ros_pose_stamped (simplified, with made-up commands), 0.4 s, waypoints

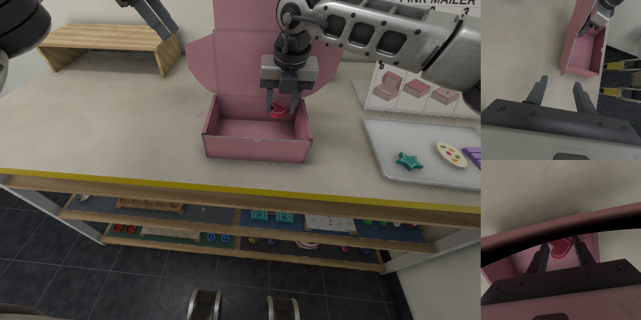R 539 -55 80, 14 0 -99, 0 -100 0, 47. L 598 209 225, -5 -57 -82, -100 -3 9, 50. Base. Head 5 50. Camera 116 7 370, 64 6 -77, 9 -100 0
right_pose: {position: {x: 0.5391, y: -0.0554, z: 0.0800}, orientation: {x: 0.998, y: 0.001, z: 0.070, w: 0.001}}
right_gripper: {position: 0.0467}
left_pose: {position: {x: 0.5982, y: 0.2091, z: 0.2245}, orientation: {x: 0.694, y: -0.654, z: 0.184, w: 0.237}}
left_gripper: {position: 0.0500}
base: {forward: 0.0000, left: 0.0000, turn_left: 0.000}
head: {pan: 0.088, tilt: 0.872}

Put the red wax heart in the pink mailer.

right_pose: {position: {x: 0.5392, y: -0.0561, z: 0.0285}, orientation: {x: 0.997, y: 0.001, z: 0.071, w: 0.001}}
right_gripper: {position: 0.0443}
left_pose: {position: {x: 0.5983, y: 0.2089, z: 0.2247}, orientation: {x: 0.694, y: -0.654, z: 0.184, w: 0.237}}
base: {forward: 0.0002, left: 0.0000, turn_left: 0.000}
head: {pan: 0.090, tilt: 0.870}
